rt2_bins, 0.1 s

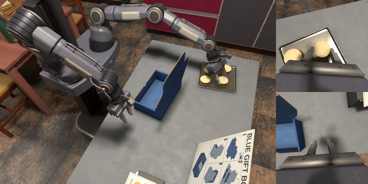R 501 -248 991, 24 -1 -97, -3 -100 0, 35. L 801 245 878, 52 -16 -84, -28 -96 0, 55. Base. Camera 830 -576 1759, -37 48 -79, 86 50 -10

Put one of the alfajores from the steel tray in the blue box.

0 128 128 128 128 128 128 173 125 128 138 128 128 129 134 128 128 128
